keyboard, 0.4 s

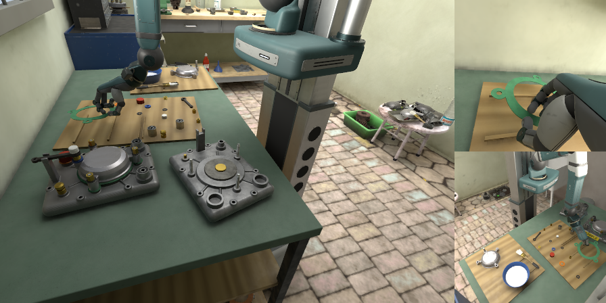R -364 387 690, -19 91 -38, -94 -5 35, 2, tips 18 33 106, 19 58 108, 7 44 67. Base. Camera 1251, 3 59 81, 100 -6 0

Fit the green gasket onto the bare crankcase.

> d1 r39 s2 x2
